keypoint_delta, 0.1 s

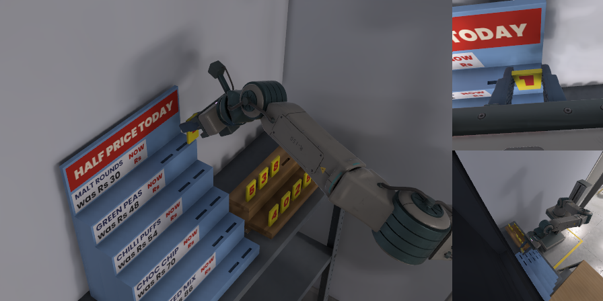R -70 778 1003, -64 61 47, 60 0 80, 35. Camera 1121, 0 65 76, 100 0 0

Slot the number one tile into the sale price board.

R460491477506498508494499492
